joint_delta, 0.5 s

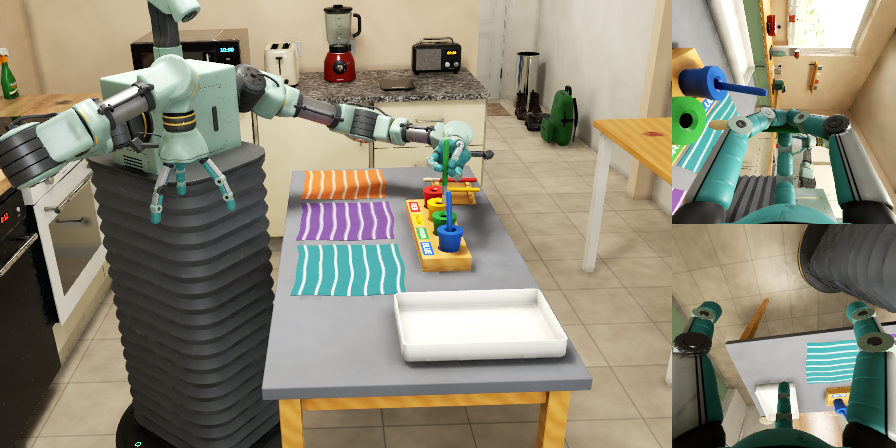R joints 102 56 -73 131 -116 133 120, 342 -248 252, 0 0 -100, 0 100 0, 142, tips 0 -82 147, 71 41 147, -71 41 147. L joints 45 54 -36 64 -53 81 -81, 595 327 199, 40 -91 -1, 47 20 86, 7, tips 0 10 144, 6 -1 144, -16 -8 147. Torso joints 386. Base. Camera 1314 -1034 739, -56 72 -41, 80 60 -3

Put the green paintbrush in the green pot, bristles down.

L497487498481496517469493t500494497i489500495m515508493 B500500500
